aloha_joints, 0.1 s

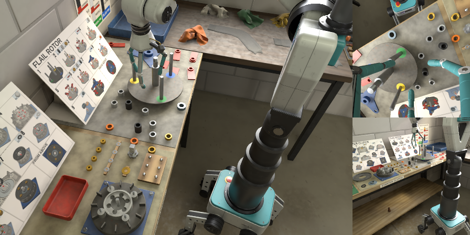R joints 121 7 -120 105 114 -68 39, 510 39 988, 0 -13 -99, 71 70 -9, 87, tips 0 -49 200, 44 25 200, -44 25 200. Torso joints 376. Base. Camera 106 740 1624, 25 -64 -73, -91 -41 5
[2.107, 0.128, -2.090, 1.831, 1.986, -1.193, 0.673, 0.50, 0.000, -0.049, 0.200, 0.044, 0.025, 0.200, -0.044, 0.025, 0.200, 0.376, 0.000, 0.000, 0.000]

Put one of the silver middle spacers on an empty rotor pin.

[2.013, 0.038, -2.170, 1.784, 1.913, -1.093, 0.794, 0.38, 0.000, -0.037, 0.200, 0.034, 0.019, 0.200, -0.034, 0.019, 0.200, 0.376, 0.000, 0.000, 0.000]
